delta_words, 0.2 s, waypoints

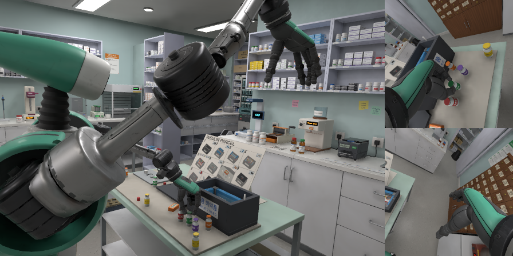R 237 -33 669, 0 100 0, 93 0 38, 96, tips 15 -12 123, 21 106 124, 4 106 125, -13 107 122, -28 104 102. L 9 456 925, 4 100 -1, -99 4 13, 8, tips 15 -30 124, 16 -62 126, 6 -44 74, -10 -40 66, -21 -39 60. Base. Camera 523, 1 15 99, 100 -4 0

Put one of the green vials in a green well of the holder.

L up 2 close 8t500499499i500502499m499500500r500500500l500501499 B500500500
